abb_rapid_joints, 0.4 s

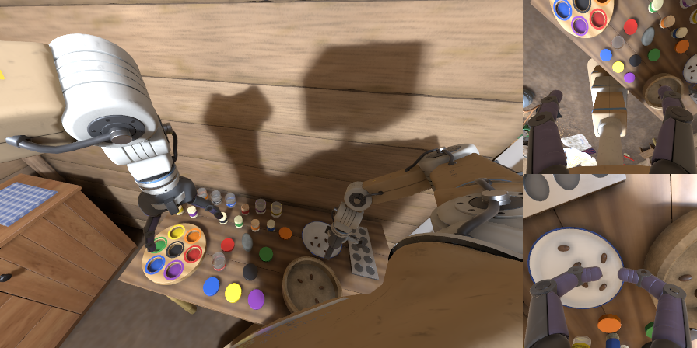R joints 48 71 -99 105 -44 -23 -1, 209 -441 52, -1 0 -100, -42 91 1, 19, tips 0 -18 130, 0 17 130. L joints 119 -14 -103 77 -77 32 -88, 348 -16 391, 0 0 -100, 0 -100 0, 126, tips 0 75 146, 0 -74 147. Torso joints 666. Base. Head -32 42. Camera 86 -48 743, 63 -39 -67, -53 -85 0
T_ROB_R: MoveAbsJ [48.5,71.5,-99.3,104.5,-43.8,-22.8,-0.8], vmax, fine, tool0;
T_ROB_R: g_MoveTo 18.6;
T_ROB_R: Set_thumb [0.0,-18.0,129.7];
T_ROB_R: Set_index [0.0,17.3,130.3];
T_ROB_L: MoveAbsJ [119.5,-14.0,-102.6,77.1,-76.8,32.1,-88.3], vmax, fine, tool0;
T_ROB_L: g_MoveTo 126.1;
T_ROB_L: Set_thumb [0.0,74.6,146.0];
T_ROB_L: Set_index [0.0,-74.0,146.6];
Set_torso [666.5];
Set_base [0.0,0.0,0.0];
Set_head [-31.9,42.0];

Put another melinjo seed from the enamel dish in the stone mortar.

T_ROB_R: MoveAbsJ [49.7,70.2,-102.2,101.0,-41.3,-21.3,-0.4], vmax, fine, tool0;
T_ROB_R: Set_thumb [0.0,-18.5,129.9];
T_ROB_R: Set_index [0.0,17.6,130.3];
T_ROB_L: MoveAbsJ [119.4,-14.0,-102.6,77.2,-76.8,32.0,-88.2], vmax, fine, tool0;
Set_base [0.1,-0.1,0.0];
